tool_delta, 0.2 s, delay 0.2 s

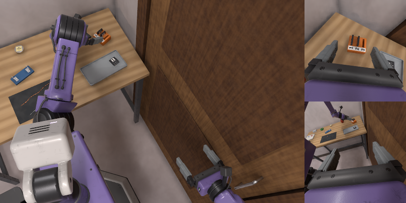R 208 881 189, -42 39 82, 90 7 43, 94. L -197 1125 833, 52 61 60, 76 -1 -65, 94. Camera 2002, 8 92 39, 100 -8 0

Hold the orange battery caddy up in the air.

R500500500 L496502506501500500500
